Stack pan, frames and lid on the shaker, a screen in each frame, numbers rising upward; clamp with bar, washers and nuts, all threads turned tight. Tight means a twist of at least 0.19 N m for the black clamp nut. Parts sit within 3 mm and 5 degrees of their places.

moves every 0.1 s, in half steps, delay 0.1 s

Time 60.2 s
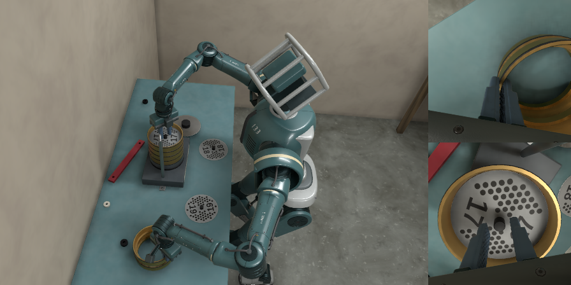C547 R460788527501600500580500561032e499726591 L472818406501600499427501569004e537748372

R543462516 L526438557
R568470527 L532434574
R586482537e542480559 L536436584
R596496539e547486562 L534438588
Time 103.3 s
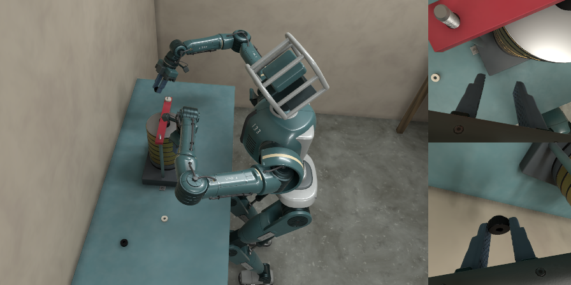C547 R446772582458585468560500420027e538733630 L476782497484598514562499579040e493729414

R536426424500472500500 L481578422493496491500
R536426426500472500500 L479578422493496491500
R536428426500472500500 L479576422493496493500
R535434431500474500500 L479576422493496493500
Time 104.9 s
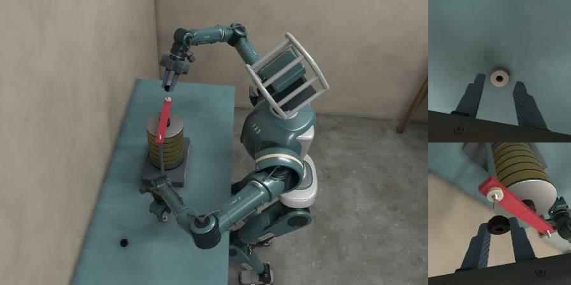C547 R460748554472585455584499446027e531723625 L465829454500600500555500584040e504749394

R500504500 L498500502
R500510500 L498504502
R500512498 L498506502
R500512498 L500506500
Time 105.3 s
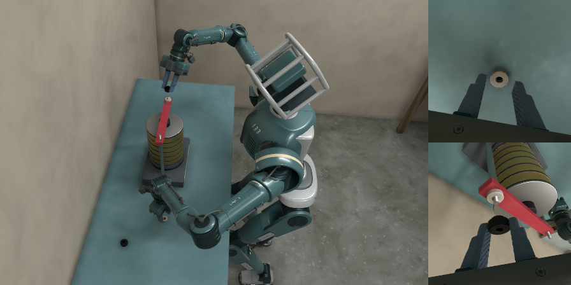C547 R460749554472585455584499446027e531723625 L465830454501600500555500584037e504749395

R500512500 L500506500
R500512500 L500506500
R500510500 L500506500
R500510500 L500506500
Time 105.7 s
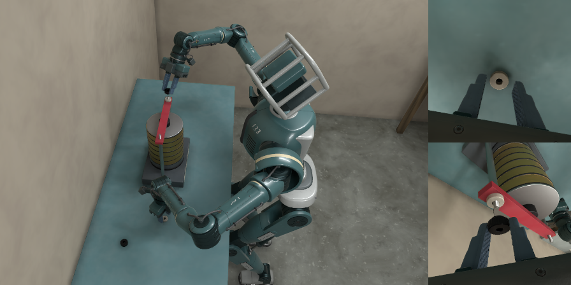C547 R460752554472585455584499446027e532724625 L464831454501600500555500584037e504750395

R500512500 L500506500
R500512500 L500506500
R500512500 L500506500
R500512500 L500506500
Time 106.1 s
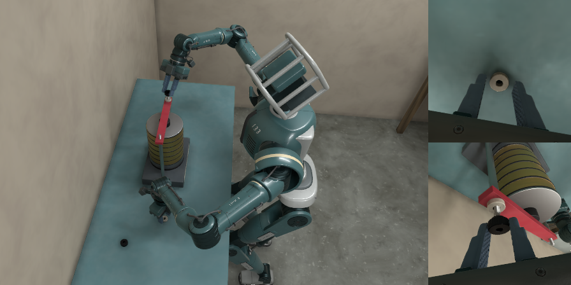C547 R460754554472585455584499446027e532725626 L464832454501600500555500584037e504751395

R500512500 L500506500
R500512500 L500506500
R500512500 L500504500
R500510500 L500504500
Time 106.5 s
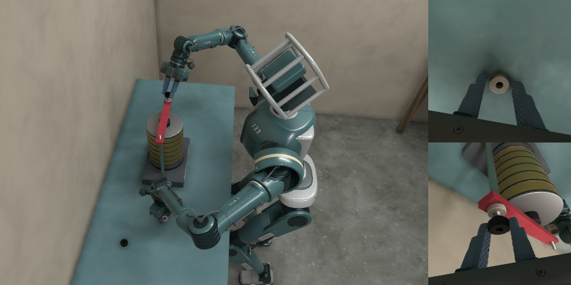C547 R460757554472585455584499446027e532726626 L464833454501600500555500584037e503751395

R500506500 L500504500
hold
R500506502
R500506502500500500512 L500500500502500500463
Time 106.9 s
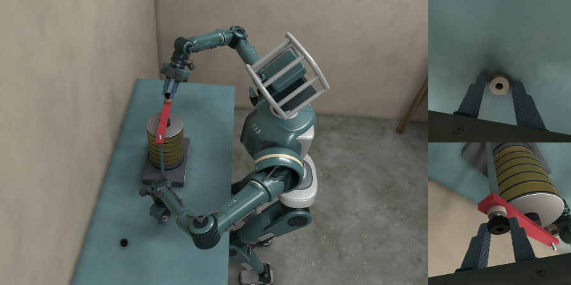C547 R460757554472585455584499446027e532727626 L464834454501600500555500584037e503752395

hold
hold
hold
hold
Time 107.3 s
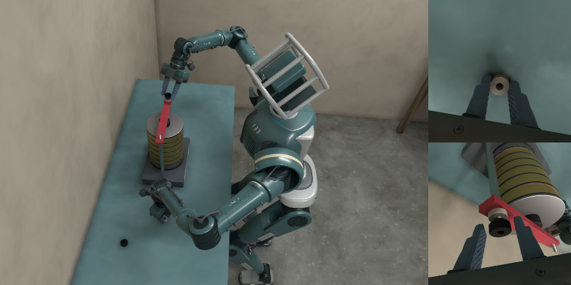C547 R460758554472585455584499446039e532727626 L464834454501600501555499584025e504752395

hold
R500484500 L498486502
R500472500502500500503 L499468504
R500474500504496497500 L500442512
R500486498509490495500 L499426522
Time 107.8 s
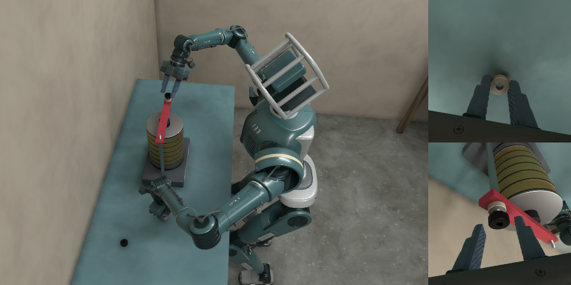C547 R460754554472585456584500446042e532726626 L464829455501600501555499584025e504751395

R500492500515482492500 L498412533e487460512
R500494500519478489500e482490486 L497406539e484454518
R500496502523476489500 L496402543
R500496500525474489500 L496402545
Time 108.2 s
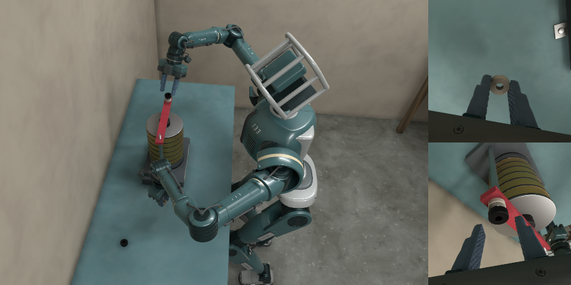C547 R460753554485592464592500460042e525722620 L464808463500600501555499584025e501741398

R500494500527474490500e467468462 L496402543
R500496502527474490500 L497402541
R503496504525474493500 L497402535
R503500504525476495500 L496400529
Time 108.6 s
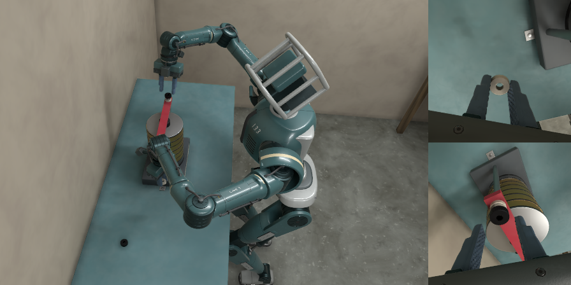C547 R461752555497598481598499478042e518716612 L463787471501600501555499584025e498732404

R503500504526476497500 L496398529e494448531
R500502502524478497500 L496398531498500500500
R500502500518482498500 L495400535
R500502500512488500500 L492404543
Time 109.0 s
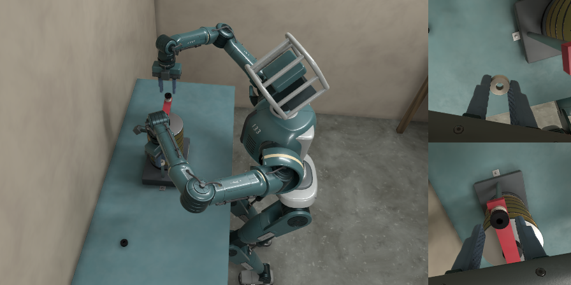C547 R461752555501600497600499494042e514713607 L462765478500600500555500584025e496721412

R500502502 L492416558
R500502500502498500500 L491428570
L490450576e490466578
R500500500 L490472574
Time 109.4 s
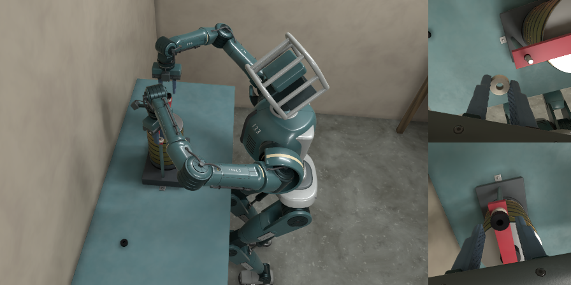C547 R461752555501600500600499497042e514713606 L460751490501600499555500584025e494715423

L493496555
L497510535
L498512514
hold
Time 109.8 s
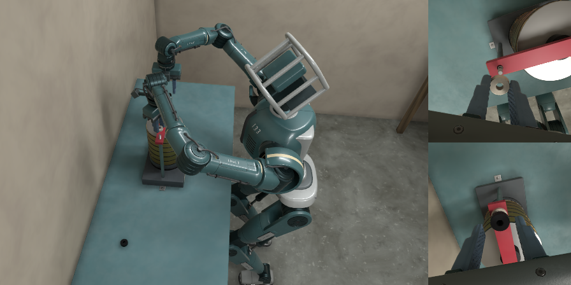C547 R461752555501600500600499497042e514713606 L459750500500600499555500584025e492713435

hold
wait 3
L500500498
hold
hold
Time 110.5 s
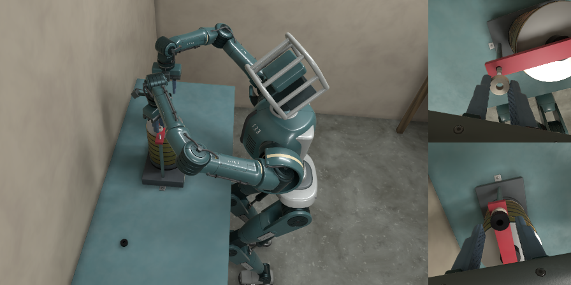C547 R461752555501600500600499497042e514713606 L459750500500600499555500584025e492713435

hold
R500502500500500500496 L500504500
R500504498 L498508500
R500506498 L498512500
R500508500 L498512502
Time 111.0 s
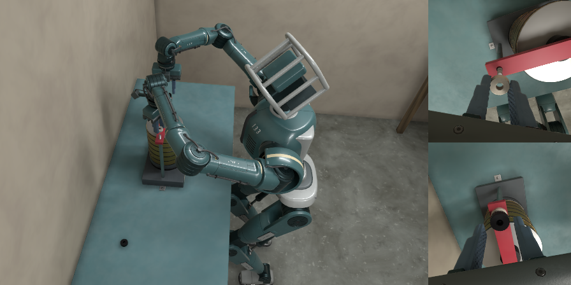C547 R461752555501600500600499497038e514713606 L459751500500600499555500584025e492713435

R500508500 L500512502
R500506500 L500512500
R500506500 L500512500
R500506500 L500510500
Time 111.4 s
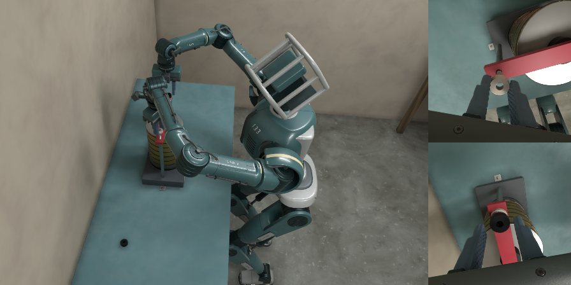C547 R461754555501600500600499497038e514714606 L458754500500600499555500584025e491715434

R500506500 L500510500
R500506500 L500512500
R500506500 L500512500
R500508500 L500512500
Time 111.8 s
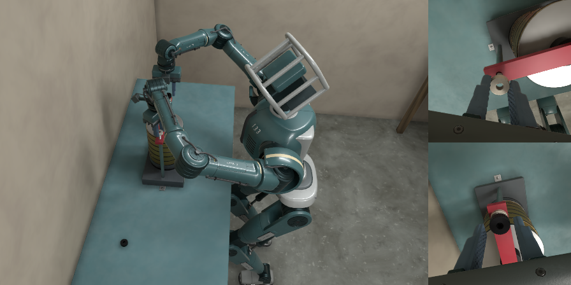C547 R461755555501600500600499497038e514715606 L459756500500600499555500584025e491716434

R500506500 L500512500
R500506500 L500512500
R500506500 L500512500
R500508500 L500512500
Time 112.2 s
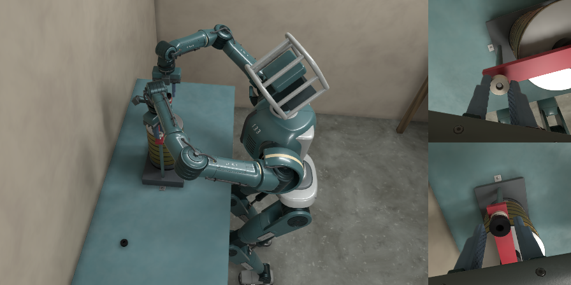C547 R461757555501600500600499497038e514715607 L459759500500600500555500584025e491717433

R500506500 L500512498
R500506500 L500512500
R500506500 L500510500
R500506500 L500508500
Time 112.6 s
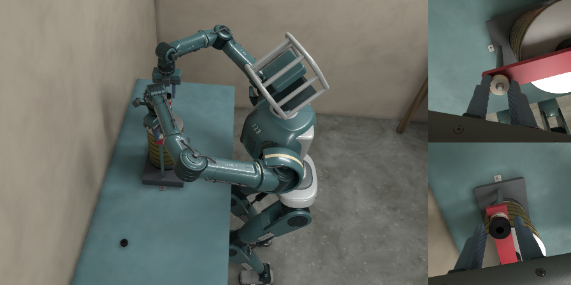C547 R461758555501600500600499497038e514716607 L459761500500600500555500584025e490719433

L500506500
R500502500 L500504500
R500500500500500500462 L500502500500500500512
hold
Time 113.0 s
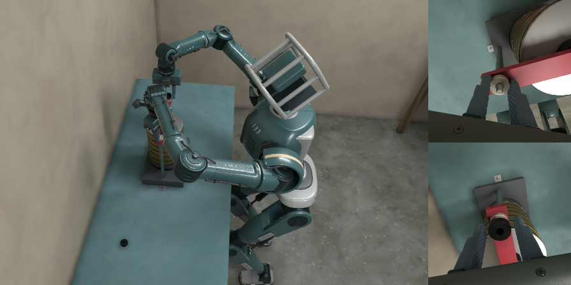C547 R461759555501600500600499497037e514716607 L459762500500600500555500584025e490719433

R500500500
hold
hold
hold
L500486500e504486501
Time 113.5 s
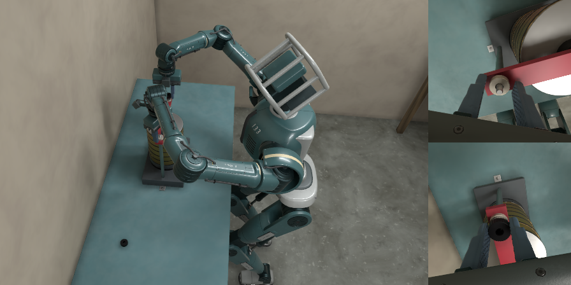C547 R461759555501600500600499497027e514716607 L459763500500600500555500584037e490719433

L498470498500500500505
L497460492
L493460481
L484470458
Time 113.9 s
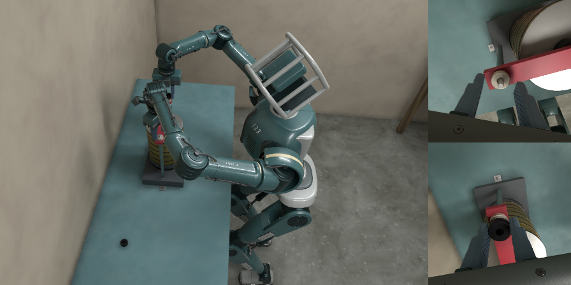C547 R461759555501600500600499497027e514716607 L458756499500600500555500584042e491715432

L475484437
L469510423
L469538419e508522442
L469560421e508530442
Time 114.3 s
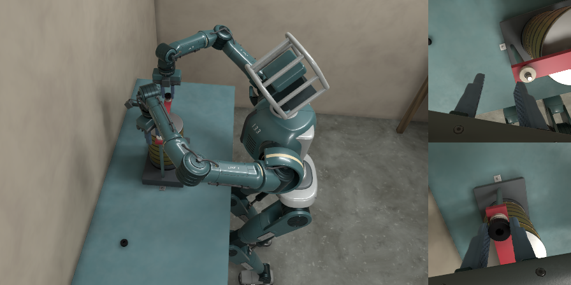C547 R461759555501600500600499497027e514716607 L453755486500600500555500584042e493718422

L470570427e507536449
L471578433e508540453
L473580437
L474582439
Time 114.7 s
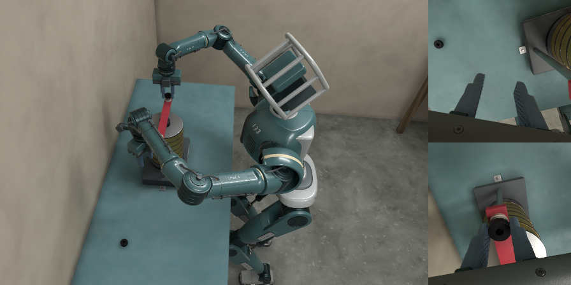C547 R461759555501600500600499497027e514716607 L447771470501600500555500584042e495726412

L474582439
L473580435
L473578433
L473576431e509530477
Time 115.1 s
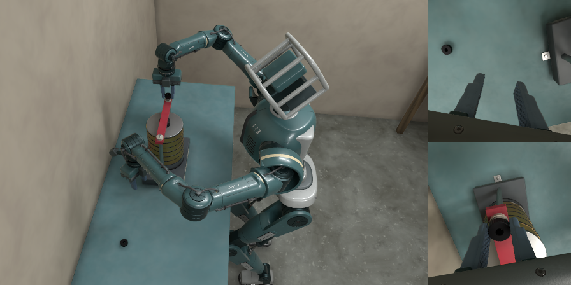C547 R461759555501600500600499497027e514716607 L442786459501600500555500584042e496733406

L473574431
L471574431
L471576431
L473576433
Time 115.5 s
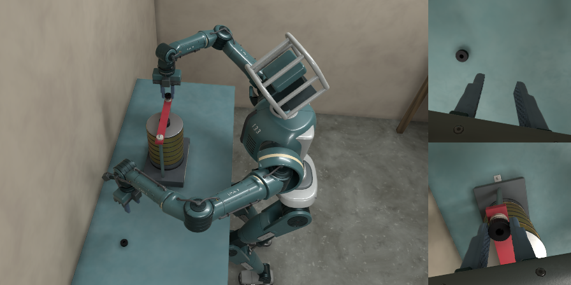C547 R461759555501600500600499497027e514716607 L435804442501600500555500584042e498742402

L475576435
L476576441
L479572448
L485556466e493522511
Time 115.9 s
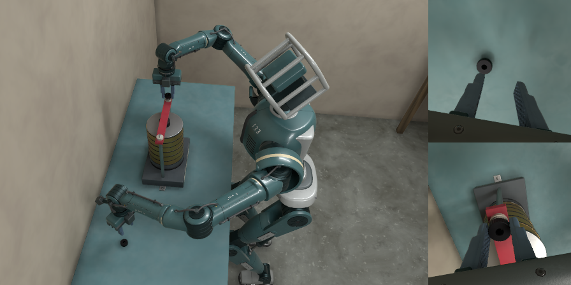C547 R461759555501600500600499497027e514716607 L430820429501600500555499584042e498750402

L491540481
L495520495
L500508498
hold
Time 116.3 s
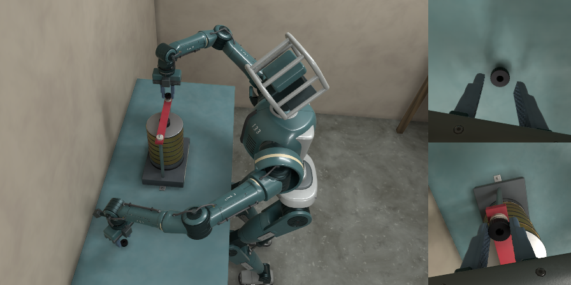C547 R461759555501600500600499497027e514716607 L428827425500600500555500584042e497752403

hold
L500514502500500500497
L500526502
L500530502
L500524500
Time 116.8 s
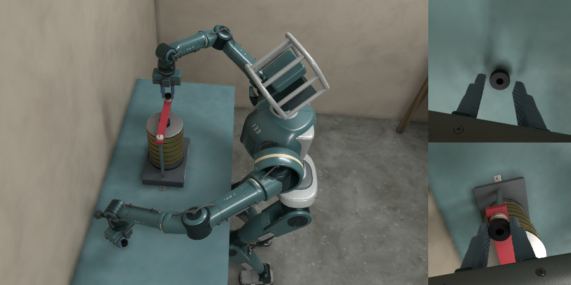C547 R461759555501600500600499497027e514716607 L428830426500600500555500584039e497754404

L500516500
L500508500
hold
hold
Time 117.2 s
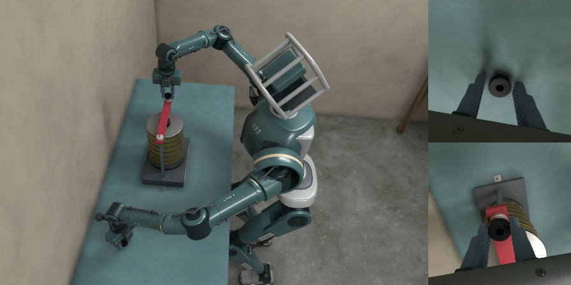C547 R461759555501600500600499497027e514716607 L428834426500600500555500584039e497756405

L498500500500500500462
hold
hold
hold
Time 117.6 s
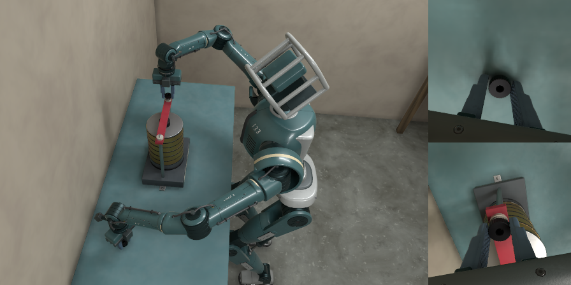C547 R461759555501600500600499497027e514716607 L428834426500600500555500584027e497756405

L500498500
L502486502
L503468506
L507446519
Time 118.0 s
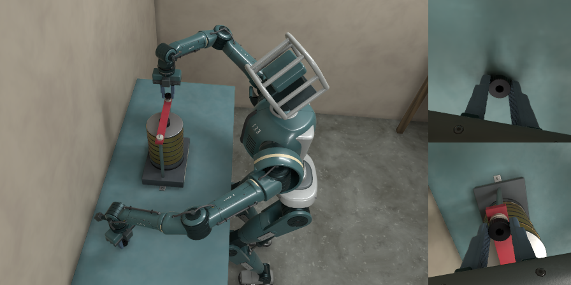C547 R461759555501600500600499497027e514716607 L428833426500600500555500584027e497755405

L515428534
L521416548e502456488
Re502496500 L524414557e501452494
L524416561e500456500
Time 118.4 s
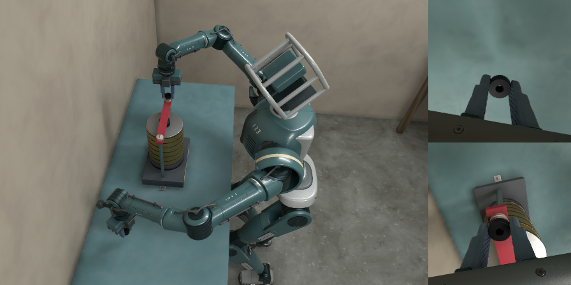C547 R461759555501600500600499497027e514716607 L431819432500600500555500583027e498748401

L525416563e499460504
L527418565e497460508
L527416565
L527414563
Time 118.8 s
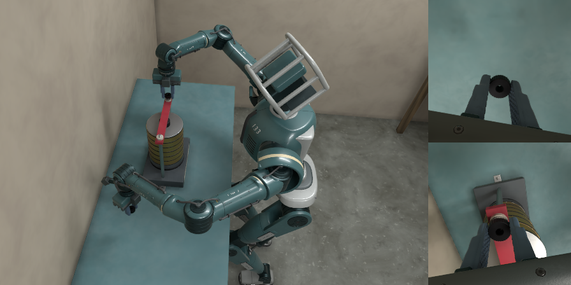C547 R461759555501600500600499497027e514716607 L437799447500600500555500584027e498737403

L525414563
L525416563
L527420567
L530424571
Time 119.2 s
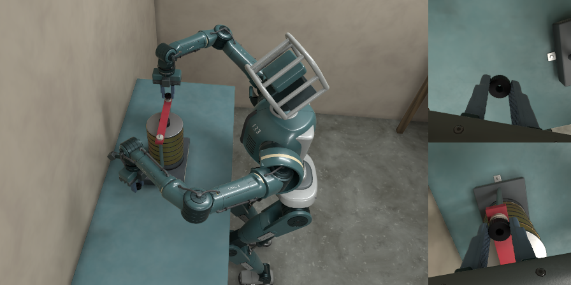C547 R461759555501600500600499497027e514716607 L443781461500600500555500584027e496730408

L530428575e490458542
L531430577e490456548
L531432577e491460552
L533434578e491464556
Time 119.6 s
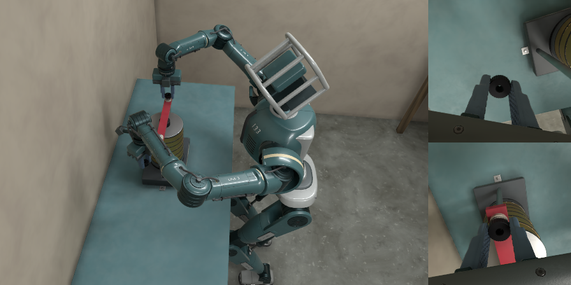C547 R461759555501600500600499497027e514716607 L449765477500600499555500584027e493721418

L531436581e494462559
L531440577
L530448571
L524470555
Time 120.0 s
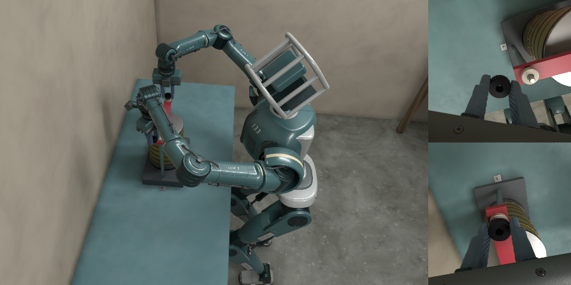C547 R461759555501600500600499497027e514715607 L456752493500600499555500584027e492714431

L516488540
L507498519
hold
hold
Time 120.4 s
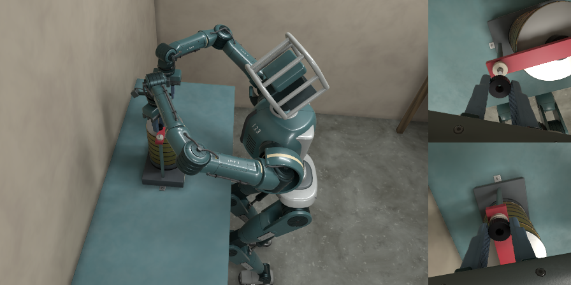C547 R461759555501600500600499497027e514715607 L459749500500600499555500584027e492712435

hold
L498502500
L498506500
L498510500
L498512498
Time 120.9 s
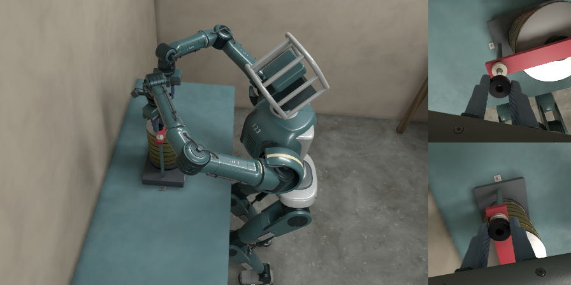C547 R461759555501600500600499497027e514715607 L459750500500600500555500584027e492713435

L498512498
L500512500
L500512502
L500512500
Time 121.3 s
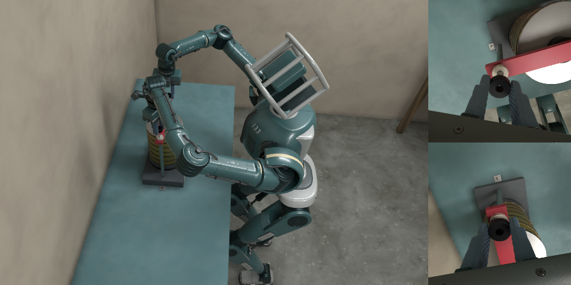C547 R461759555501600500600499497027e514715607 L458753500500600500555500584027e491714434

L500512500
L500512500
L500512500
L500512500
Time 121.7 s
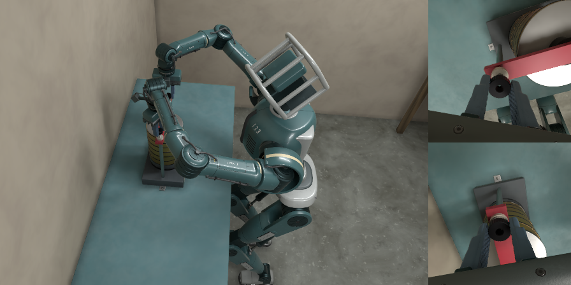C547 R461759555501600500600499497027e514715607 L458755500500600500555500584027e491716434

L498510500
L498510500
L500510500
L500512500
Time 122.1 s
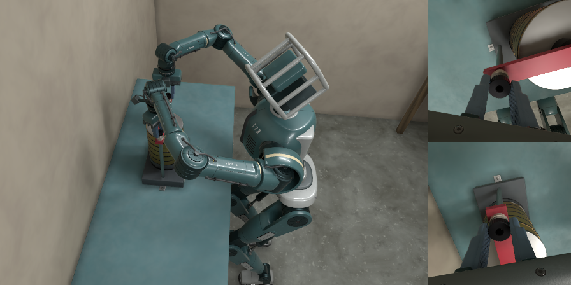C547 R461759555501600500600499497027e514715607 L458758500500600500555500584027e491717433

L498512498
L498506498e503496496
L498506498
hold
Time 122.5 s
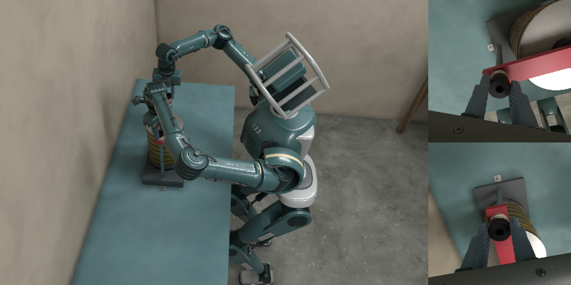C547 R461759555501600500600499497027e514715607 L459758500501600500555500584027e491716433

hold
R500500500500542500500 L498506498500540500500
R498502500500582500500 L498506498500582500500
R498502500500600500500e508484497 L498506498500600500500e496514499
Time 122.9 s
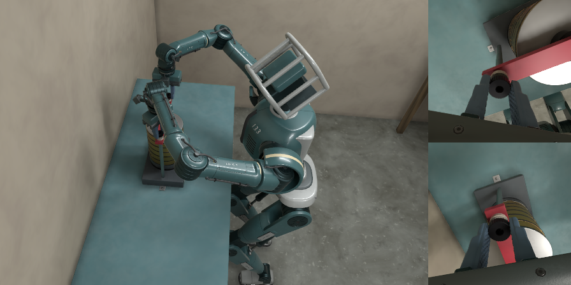C547 R461759555501600500597499477027e514715607 L459758500501600500570500572027e491717433

R498502500500602500500 L498506498500602500500
R498502500500602500500 L498506498500602502500
R498502500500600500500 L498506498500602500500e496512499
R498502500502602500500 L498506498498602500500
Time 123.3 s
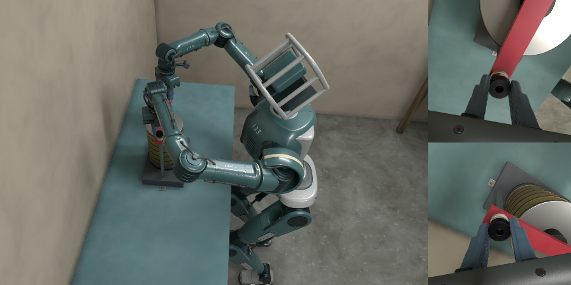C547 R461759555500600499549499413027e515712606 L459758500501600500600499497027e489720433

R498502500500602500500 L498506498498602500500
R498502500500602500500e507482495 L498506498500602500500
R498502500500600500500 L498506498500602500500e498508498
R498502500500600500500 L498506498500604500500e503492496
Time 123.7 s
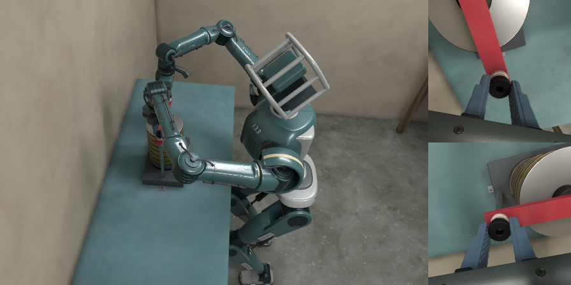C547 R461759555500600499477499403027e517708605 L459759500501600500572500431027e489722434

R500502502502602500500 L498506498500604500500
R500502500500602500500 L498506498500602500500e500502498
R500502500500602500500 L498506498500602500500
R500502500500602500500 L498506498500602500500
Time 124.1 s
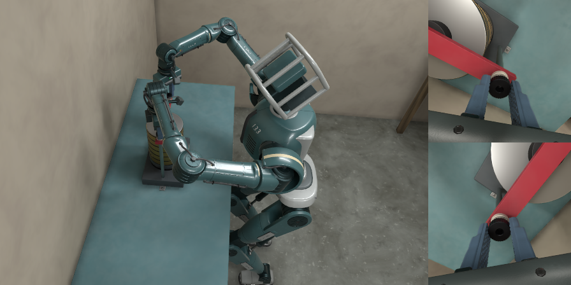C547 R461759555500600500423500437027e518706605 L459759500501600500516500401027e489722433

R500502500500602500500e509478489 L498506498500602500500e504494497
R500502500500600498500 L498506498500602500500
R500502500500594498500 L498506498500596500500e502498498
R500502500500560500500 L498506498500562500500
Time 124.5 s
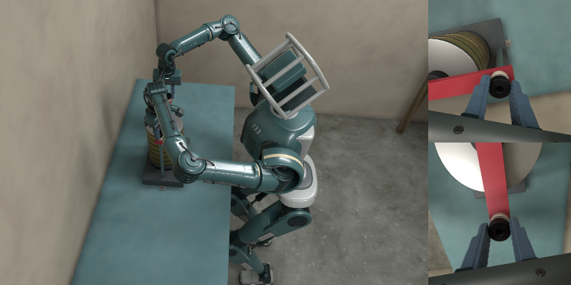C547 R461759555500600500400500505027e519701602 L459759500501600500446500416027e489722433

R500502500500522500500 L498506498500524500500
hold
hold
L500500500
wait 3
